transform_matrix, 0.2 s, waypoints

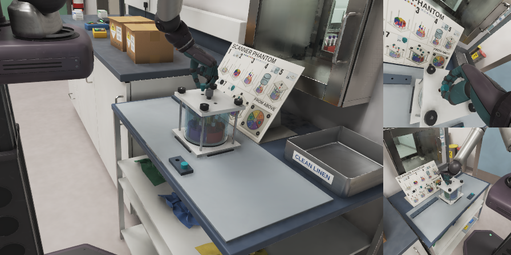R 517 85 979, 5 1 -100, 91 -41 4, 12, tips 13 32 124, 23 58 125, 6 59 125, -10 43 56, -22 42 51. Base. Camera 48 -814 1317, 39 81 -44, 91 -41 6
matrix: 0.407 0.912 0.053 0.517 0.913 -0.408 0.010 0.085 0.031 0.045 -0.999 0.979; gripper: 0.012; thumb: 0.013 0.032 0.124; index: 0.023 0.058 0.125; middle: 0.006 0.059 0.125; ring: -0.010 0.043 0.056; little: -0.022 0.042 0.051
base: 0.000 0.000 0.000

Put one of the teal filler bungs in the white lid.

matrix: 0.406 0.912 0.054 0.517 0.913 -0.407 0.010 0.085 0.031 0.046 -0.998 0.960; gripper: 0.001; thumb: 0.018 0.059 0.113; index: 0.021 0.043 0.119; middle: 0.006 0.048 0.119; little: -0.021 0.041 0.051
base: 0.001 -0.001 0.000
